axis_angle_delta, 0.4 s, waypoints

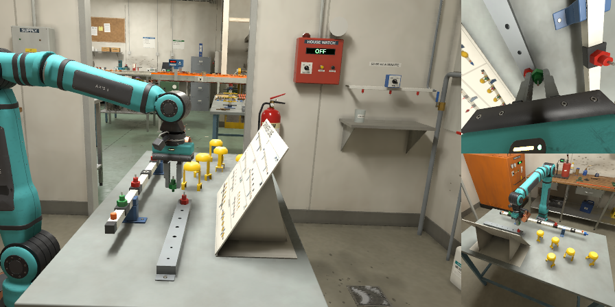R 535 13 89, 0 0 -100, -100 -7 0, 22. Camera 865 -1007 446, -16 96 -24, 98 17 4

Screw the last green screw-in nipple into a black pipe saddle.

position: -6.8 6.6 2.4; rotation: 0.01 0.01 1.00 51.4; gripper: 0.0
